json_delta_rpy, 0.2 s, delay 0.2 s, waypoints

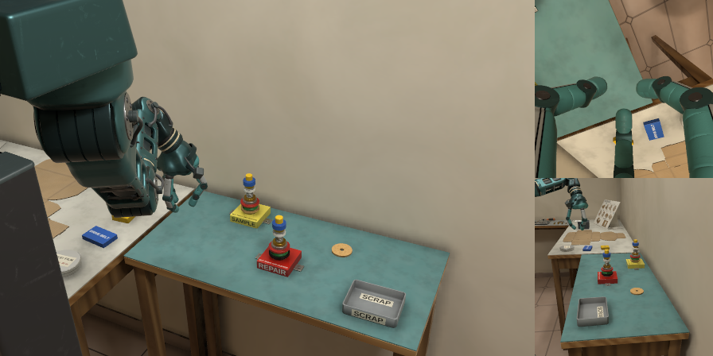R 516 251 215, -3 3 -100, -65 76 4, 33, tips 0 -28 152, 20 12 152, -20 12 152. Base. Camera -363 -542 949, 74 45 -50, 52 -86 -2

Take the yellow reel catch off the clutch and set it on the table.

{"arm": {"position": {"x": -13.4, "y": -22.7, "z": -2.4}, "rotation": {"roll": -1.2, "pitch": -1.2, "yaw": 24.6}, "grip": 0.24, "thumb": {"thumb_x": 0.0, "thumb_y": 2.8, "thumb_z": 0.0}, "index": {"index_x": 2.0, "index_y": 1.0, "index_z": 1.0}, "middle": {"middle_x": -2.0, "middle_y": 1.0, "middle_z": 1.0}}}
